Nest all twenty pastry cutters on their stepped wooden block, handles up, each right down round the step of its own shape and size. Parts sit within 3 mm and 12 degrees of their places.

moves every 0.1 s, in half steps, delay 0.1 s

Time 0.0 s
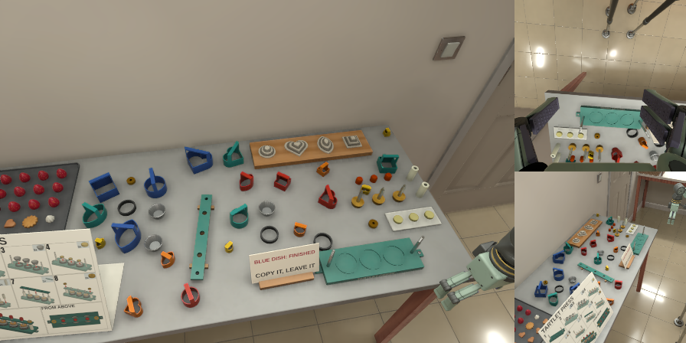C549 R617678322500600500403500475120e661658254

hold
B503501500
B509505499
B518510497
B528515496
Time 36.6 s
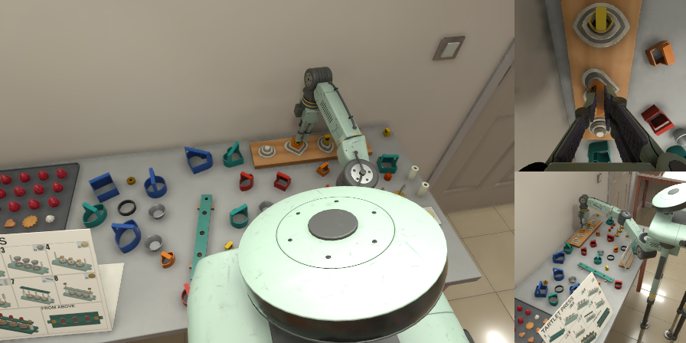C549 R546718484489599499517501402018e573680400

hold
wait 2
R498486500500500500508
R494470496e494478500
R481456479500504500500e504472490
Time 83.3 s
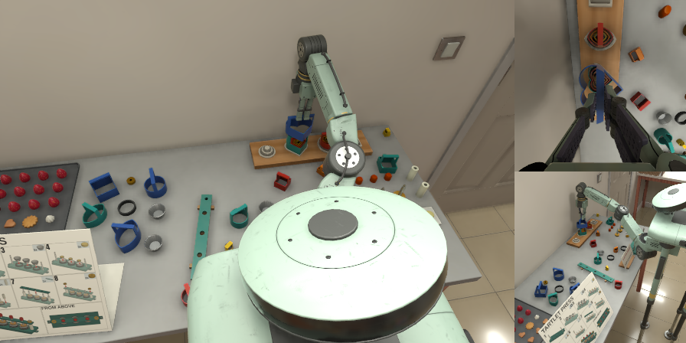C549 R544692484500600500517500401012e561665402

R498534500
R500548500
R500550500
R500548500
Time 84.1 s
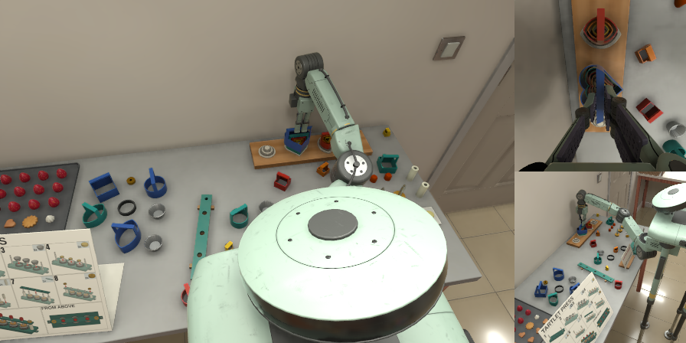C549 R544708484500600500517500401012e568673401

R500522500
R502512500
R502508500
R500504500
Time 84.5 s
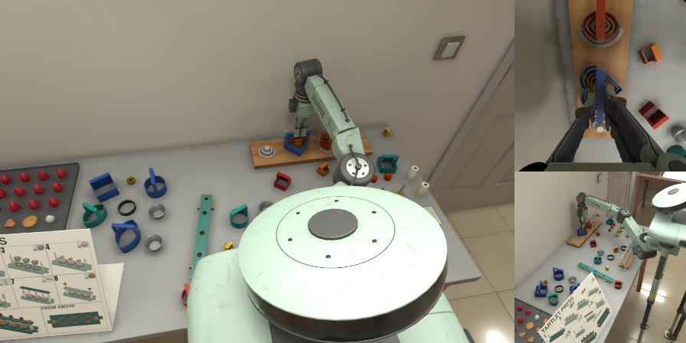C549 R544712484500600500517500401012e569675401

hold
hold
R500500500500500500510
hold
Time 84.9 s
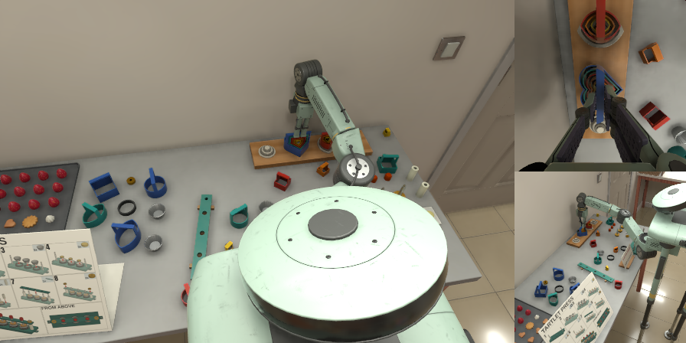C549 R544712484500600500517500401012e569675401

hold
hold
hold
hold
R498484500500500500508
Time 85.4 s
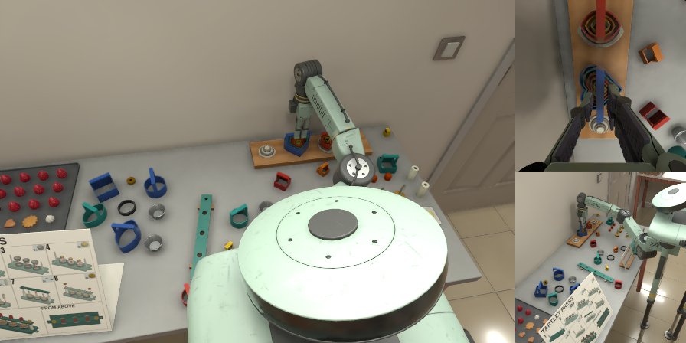C549 R544712484500600500517500401022e569675401

R492468496
R470454487500502500500
R447456476500506500500
R419468465500510498500e492476496
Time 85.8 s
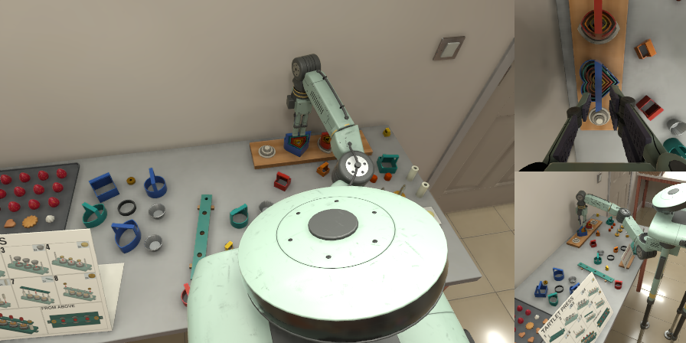C549 R538704481500600500515500401030e568672401

R405488457500512500500
R396498454500512500500
R396504454500512500500e486502510
R394506454498512500500e480498509
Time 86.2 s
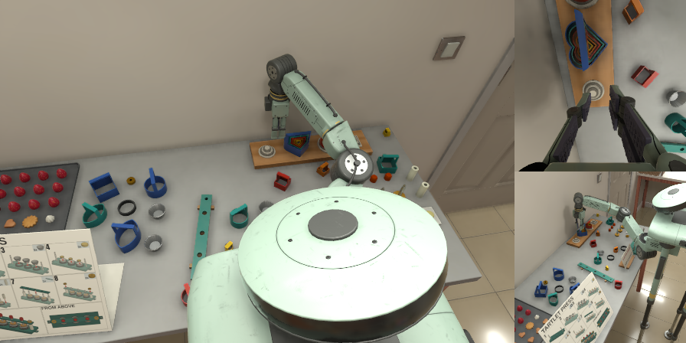C549 R517703472501600501506501400030e566670401

R394506452498512502500e474494513
R394506452498512502500e467492515
R396506454500512502500
R396504454500512502500
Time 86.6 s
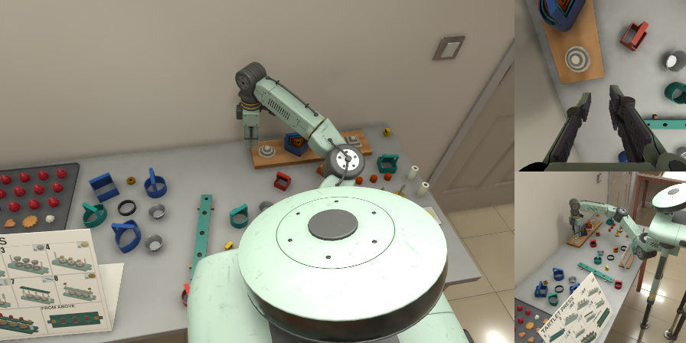C549 R495704462500600500497500400030e559669404

R396504454500510502500e451494520
R394506452498510500500e445490518
R394506452500512500500e441490518
R394504452500512500500e435494518
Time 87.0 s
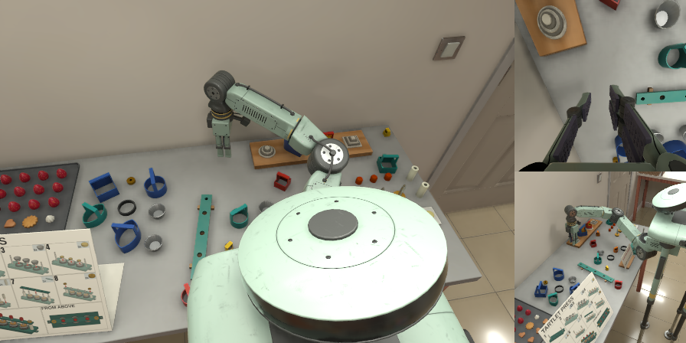C549 R473705452500600500489500401030e548667408

R396506454500512502500e433494516
R394506454500512502500e427494514
R396504454500512502500e424494511
R396504452500512500500e420494507
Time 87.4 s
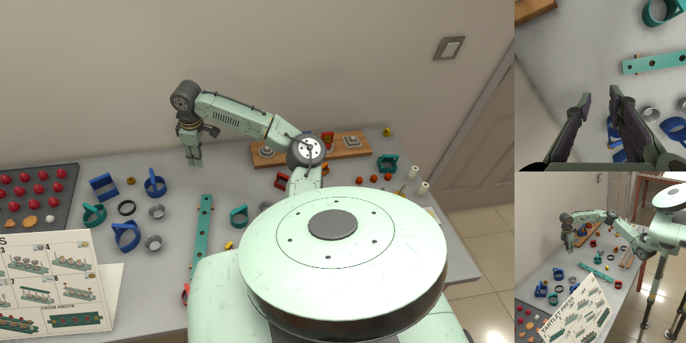C549 R451706442500600500481500402030e533666411

R396506452500512500500e414496505
R396506454500512502500e414496501
R394506454500512502500e412496495
R394504452500512502500e406498491
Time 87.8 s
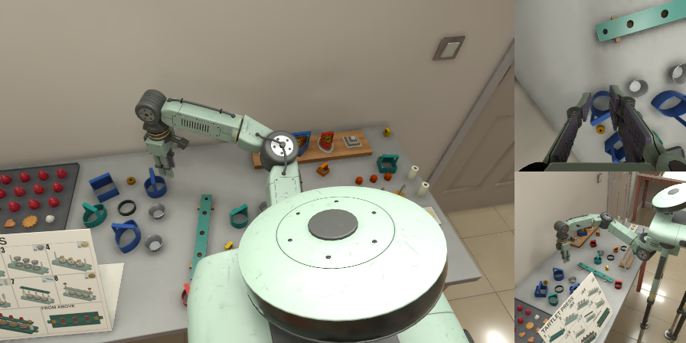C549 R429708432500600500472500404030e514665411

R394504452500512500500e404502485
R396504454500512500500e403504479
R394506452500512502500e401504473
R396506454500510502500e403504465
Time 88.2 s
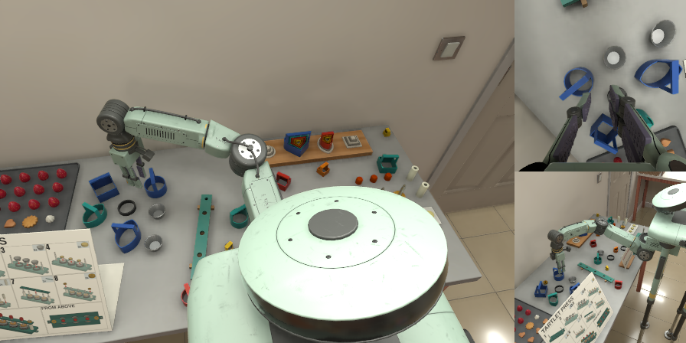C549 R406709421500600499463500407030e493665406

R396506454502510502500
R396506454502512500500
R399508457502512500500
R415510463500510502500
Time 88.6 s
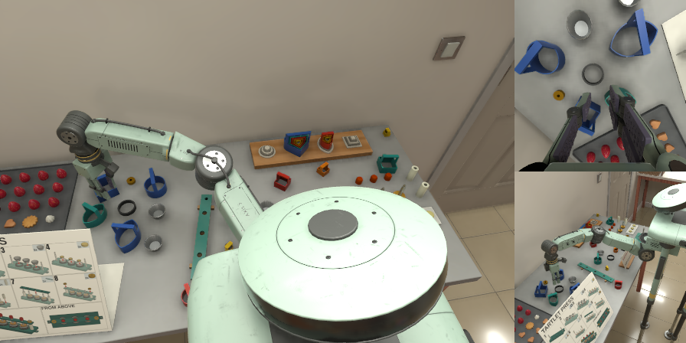C549 R385710412501600500456500410030e471668395

R433514470500508502500
R453518480
R472518491502504500500
R490510498
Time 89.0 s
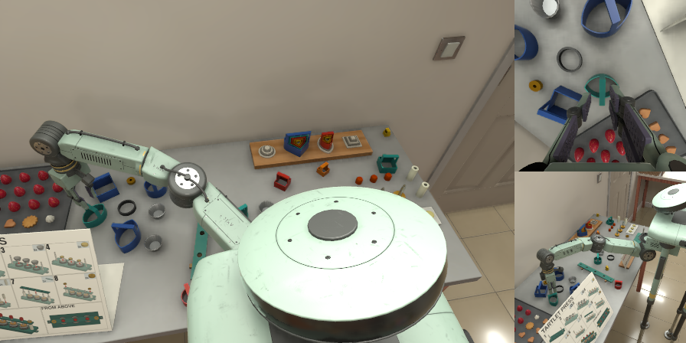C549 R374713407501600500452500412030e460671386

R498504500
hold
hold
R500514500500500502492
